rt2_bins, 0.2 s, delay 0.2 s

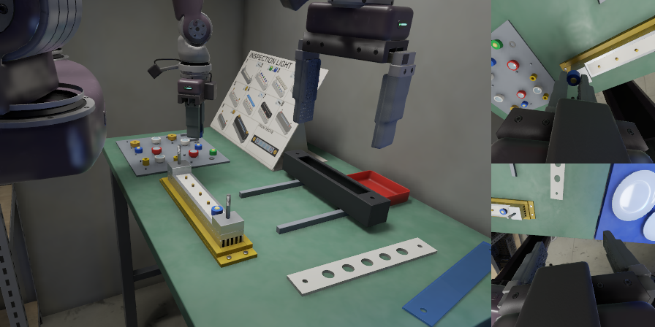R 369 -333 288, 0 1 -100, 28 -96 -1, 94. L 369 136 133, 1 1 -100, -61 -79 -1, 21. Base. Camera 81 -643 405, 44 81 -39, 89 -46 5

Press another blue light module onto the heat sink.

0 128 128 128 128 128 128 0 122 101 128 128 128 99 255 128 128 128
